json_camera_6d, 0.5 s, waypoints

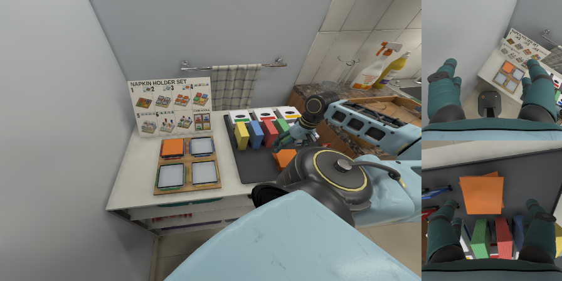R 343 30 604, -1 66 75, -100 -1 -1, 112, tips 19 -65 131, 19 65 131, -19 65 131, -19 -66 131. L -284 -219 48, -37 11 92, 77 -51 37, 112, tips 19 66 131, 19 -66 131, -19 -66 131, -19 66 131. Base. Head -41 49. Camera 601, 0 -66 -75
{"right": {"position": [0.343, 0.030, 0.604], "rotation": [-0.002, 0.754, -0.657, -1.000, -0.007, -0.006], "gripper": 0.112, "thumb": [0.019, -0.065, 0.131], "index": [0.019, 0.065, 0.131], "middle": [-0.019, 0.065, 0.131], "ring": [-0.019, -0.066, 0.131]}, "left": {"position": [-0.284, -0.219, 0.048], "rotation": [-0.516, -0.850, -0.101, 0.773, -0.514, 0.372], "gripper": 0.112, "thumb": [0.019, 0.066, 0.131], "index": [0.019, -0.066, 0.131], "middle": [-0.019, -0.066, 0.131], "ring": [-0.019, 0.066, 0.131]}, "base": [0.000, 0.000, 0.000], "head": [-0.721, 0.850]}

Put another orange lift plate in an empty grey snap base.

{"right": {"position": [0.366, 0.053, 0.630], "rotation": [-0.012, 0.753, -0.658, -1.000, -0.009, 0.008], "gripper": 0.112, "thumb": [0.019, -0.065, 0.131], "index": [0.019, 0.065, 0.131], "middle": [-0.019, 0.065, 0.131], "ring": [-0.019, -0.065, 0.131]}, "left": {"position": [-0.284, -0.219, 0.048], "rotation": [-0.516, -0.850, -0.101, 0.773, -0.514, 0.373], "gripper": 0.112, "thumb": [0.019, 0.066, 0.131], "index": [0.019, -0.066, 0.131], "middle": [-0.019, -0.066, 0.131], "ring": [-0.019, 0.066, 0.131]}, "base": [0.000, 0.000, 0.001], "head": [-0.721, 0.850]}
